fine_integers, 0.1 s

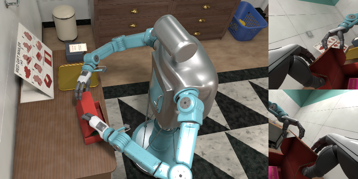R 544 -23 183, 19 64 -74, 46 61 64, 59, tips 15 10 124, 21 85 125, 4 83 125. L 523 139 183, 35 -57 -74, -60 47 -64, 59, tips 15 -10 125, 21 -84 125, 4 -84 125. Base. Camera 534 763 1234, -20 -59 -78, -97 22 8
54404,-2270,18313,8163,28090,11195,5888,1458,1009,12430,2144,8459,12523,384,8334,12524,52273,13876,18341,-11379,26090,-10810,5923,1502,-986,12485,2122,-8446,12532,448,-8371,12521,0,0,0

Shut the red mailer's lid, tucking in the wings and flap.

52666,-2460,17399,6872,26816,11617,5718,1494,1064,12435,2044,8259,12523,386,8352,12527,50519,13544,17424,-10068,24959,-10917,5640,1502,-1186,12485,2122,-8246,12532,447,-8351,12517,-2,20,6
